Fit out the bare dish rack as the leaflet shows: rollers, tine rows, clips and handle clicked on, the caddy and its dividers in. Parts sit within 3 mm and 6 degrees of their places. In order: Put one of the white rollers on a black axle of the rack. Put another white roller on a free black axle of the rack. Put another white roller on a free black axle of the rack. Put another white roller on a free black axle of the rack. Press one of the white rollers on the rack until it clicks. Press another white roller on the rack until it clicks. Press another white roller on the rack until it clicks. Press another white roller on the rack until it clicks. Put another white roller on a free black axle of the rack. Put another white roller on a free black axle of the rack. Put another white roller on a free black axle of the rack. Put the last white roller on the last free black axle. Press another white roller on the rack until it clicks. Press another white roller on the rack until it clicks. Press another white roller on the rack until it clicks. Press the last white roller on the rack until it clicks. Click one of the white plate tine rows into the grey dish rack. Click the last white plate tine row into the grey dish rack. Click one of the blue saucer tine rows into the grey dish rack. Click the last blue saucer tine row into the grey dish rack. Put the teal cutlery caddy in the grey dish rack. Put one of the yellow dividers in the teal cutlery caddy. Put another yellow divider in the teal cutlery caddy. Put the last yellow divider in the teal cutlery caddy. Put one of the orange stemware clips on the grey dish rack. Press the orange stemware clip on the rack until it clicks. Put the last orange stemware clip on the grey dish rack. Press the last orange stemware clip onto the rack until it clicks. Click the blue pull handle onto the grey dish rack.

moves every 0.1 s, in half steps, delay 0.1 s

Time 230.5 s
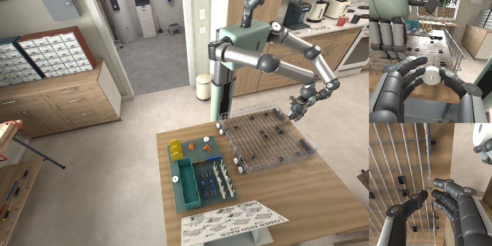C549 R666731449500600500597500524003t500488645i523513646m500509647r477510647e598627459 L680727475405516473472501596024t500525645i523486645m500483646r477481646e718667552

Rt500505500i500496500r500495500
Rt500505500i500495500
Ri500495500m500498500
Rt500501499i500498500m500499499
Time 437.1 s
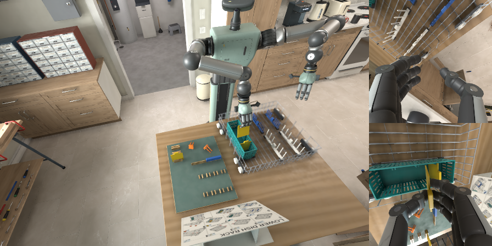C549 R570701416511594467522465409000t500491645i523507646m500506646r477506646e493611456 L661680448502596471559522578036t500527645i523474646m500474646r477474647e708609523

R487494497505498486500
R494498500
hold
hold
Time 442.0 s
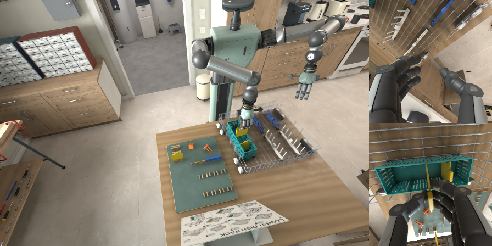C549 R570706416498599487523488403000t500490645i523507646m500506646r477507647e508610455 L661680448502596471559522578036t500527645i523474646m500474646r477474647e708609523

R497502503
hold
hold
hold
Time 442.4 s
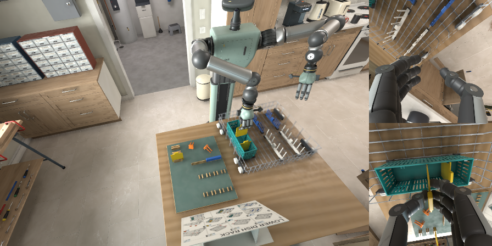C549 R570707416498599487523488403000t500490645i523507646m500506646r477506647e508610455 L661680448502596471559522578036t500527645i523474646m500474646r477474647e708609523

R499516502
R498534501
R499552498
R499560498
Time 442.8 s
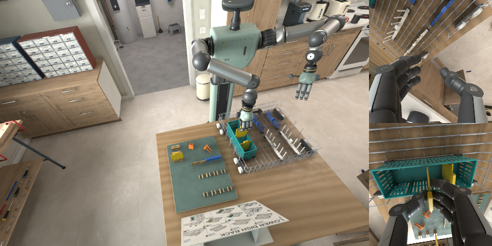C549 R570712416498599487523488403000t500490645i523507646m500506646r477506647e508612454 L661680448502596471559522578036t500527645i523474646m500474646r477474647e708609523

R499564498
R499560498e521534494
R498546501e515528496
R499530502e512522497
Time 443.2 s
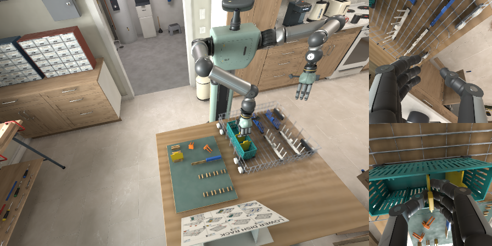C549 R571727415498599487523488403000t500490645i523507646m500506646r477506647e512622453 L661680448502596471559522578036t500527645i523474646m500474646r477474647e708609523

R496514501
hold
Rm500494498r500495498
hold
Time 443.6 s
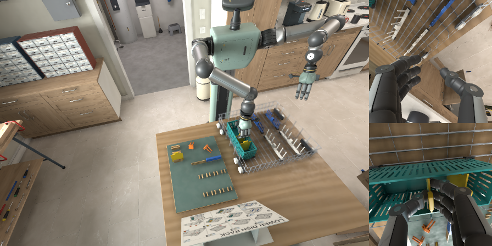C549 R571728415498599487523488403000t500490645i523507646m500506646r477506647e512623452 L661680448502596471559522578036t500527645i523474646m500474646r477474647e708609523

Rt500507497i500498499m500496498r500496498
Rt500502499i500499499m500498499r500499499
R496500501t500499500i500501500m500501500r500501500
hold
R497502503t500499500i500501500m500501500r500501500
Ri500502500m500501500r500501500
Rt500497500i500504500m500503500r500503500
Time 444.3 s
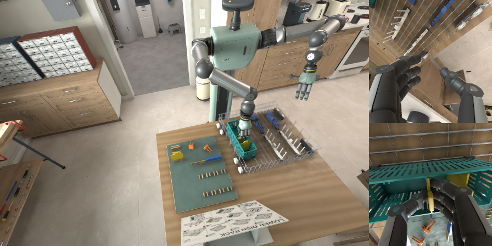C549 R571729415498599487523488403002t500488645i523508646m500508646r477508647e512623452 L661680448502596471559522578036t500527645i523474646m500474646r477474647e708609523

Rt500493499i500507500m500507500r500508500
R499494502t500492499i500509500m500509500r500510500
R499482502t500494500i500507501
R499466502t500497500m500505501r500504500
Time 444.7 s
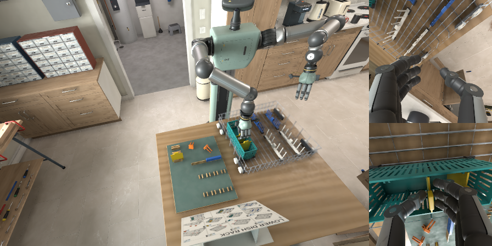C549 R571727415498599487523488403016t500481645i523516646m500516646r477516647e512622453 L661680448502596471559522578036t500527645i523474646m500474646r477474647e708609523

R496452501
R496444501
R499446502
R499454502
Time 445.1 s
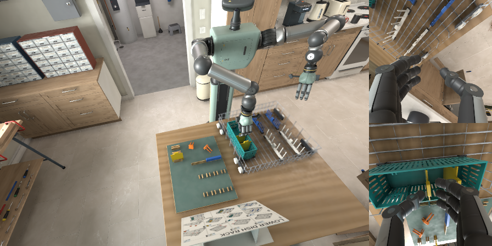C549 R571717415498599487523487403020t500480645i523518647m500518647r477518647e510616453 L661680448502596471559522578036t500527645i523474646m500474646r477474647e708609523

R499472502
hold
R497498503
hold
R492498500t500499500i500501500m500501500r500501500
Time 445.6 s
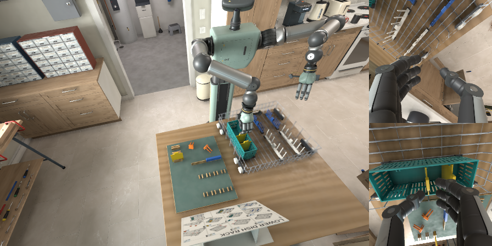C549 R571713415498599487523488403020t500480645i523518647m500518647r477518647e509614454 L661680448502596471559522578036t500527645i523474646m500474646r477474647e708609523

R467500494500502500500e484494502
R436500486i500501500
R407500478502500499500
R385500473501500498500
